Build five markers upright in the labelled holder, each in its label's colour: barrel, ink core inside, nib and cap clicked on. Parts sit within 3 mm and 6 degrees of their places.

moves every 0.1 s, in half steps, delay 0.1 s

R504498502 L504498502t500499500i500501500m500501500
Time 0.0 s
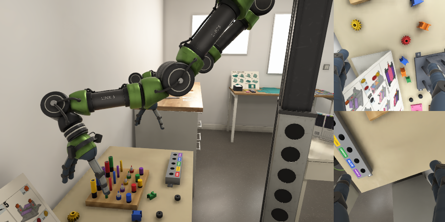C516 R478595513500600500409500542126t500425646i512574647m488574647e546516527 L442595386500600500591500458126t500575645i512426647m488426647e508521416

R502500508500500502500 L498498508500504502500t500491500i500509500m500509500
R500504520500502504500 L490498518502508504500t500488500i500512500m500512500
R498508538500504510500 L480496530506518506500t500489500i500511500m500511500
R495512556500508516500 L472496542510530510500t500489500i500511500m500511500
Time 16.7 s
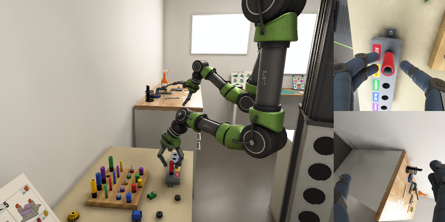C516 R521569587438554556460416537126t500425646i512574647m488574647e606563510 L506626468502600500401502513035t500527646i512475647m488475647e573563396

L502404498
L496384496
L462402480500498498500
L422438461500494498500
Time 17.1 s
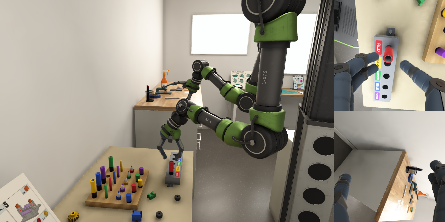C516 R521569587438554556460416537126t500425646i512574647m488574647e606563510 L506614468502600500401502513035t500527646i512475647m488475647e573563396

L389474445500492498500
L373490439500490498500
L367496435500490498500
L365498433500490500500
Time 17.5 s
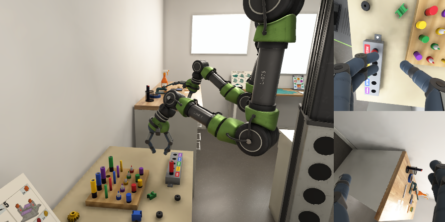C516 R521569587438554556460416537126t500425646i512574647m488574647e606563510 L488606460504600500400504509035t500527646i512475647m488475647e567564403

L365498433500490500500
L367500433498490500500
L367500435498488500500
L367504435498488500500
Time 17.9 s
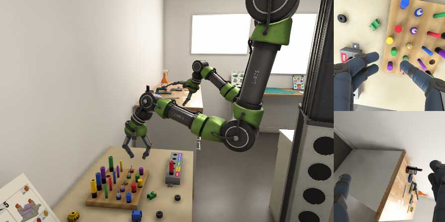C516 R521569587438554556460416537126t500425646i512574647m488574647e606563510 L466606449505600500400505503035t500527646i512475647m488475647e554562409

L367508435500488500500
L369514435500490500500
L375526437500490500500
L385536443
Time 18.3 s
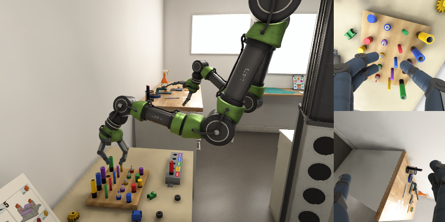C516 R521569587438554556460416537126t500425646i512574647m488574647e606563510 L443608439506600501400506497035t500527646i512475647m488475647e537557411

L412548455
L442550469500498502500
L472538484500498502500
hold
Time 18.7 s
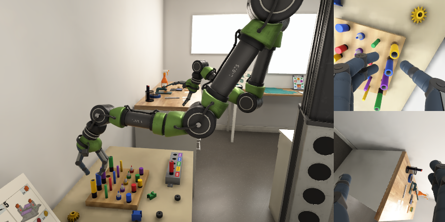C516 R521569587438554556460416537126t500425646i512574647m488574647e606563510 L430615432507600501400507494035t500527646i512475647m488475647e528553411

hold
L502500500
hold
hold
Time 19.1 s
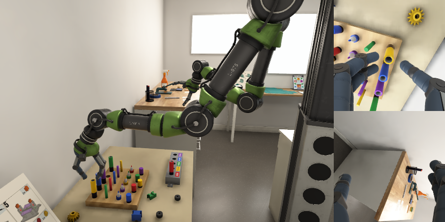C516 R522569587438554556460416537126t500425646i512574647m488574647e606563510 L428618431506600501400506493035t500527646i512475647m488475647e526552411

hold
hold
L500498502
hold
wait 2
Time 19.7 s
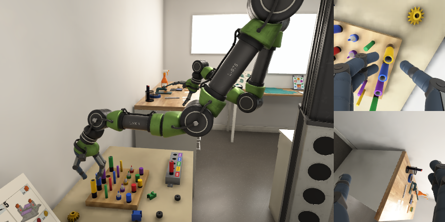C516 R521569587438554556460416537126t500425646i512574647m488574647e606563510 L428618432506600501400506493035t500527646i512475647m488475647e526552412

L502522500t500496500i500504500m500504500
L502544500t500488500i500512500m500512500
L502554500t500488500i500512500m500512500
L500548500t500498499i500502499m500502499
L502530500t500497499i500503499m500503499
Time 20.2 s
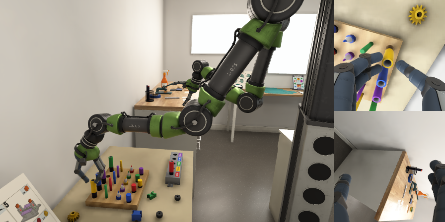C516 R521569587438554556460416537126t500425646i512574647m488574647e606563510 L428623432506600501400506493018t500518646i512483647m488483647e525552412

hold
Lt500495500i500504500m500504500
hold
hold
